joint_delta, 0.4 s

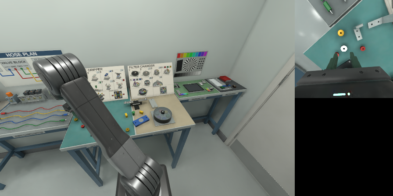R joints -51 47 66 0 67 -14, 487 415 87, 0 -1 -100, 91 -42 0, 39. Torso joints 446. Base. Camera -83 -4 648, 79 -6 -62, -8 -100 0

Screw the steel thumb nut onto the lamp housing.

R500512508503476475500 B500500500
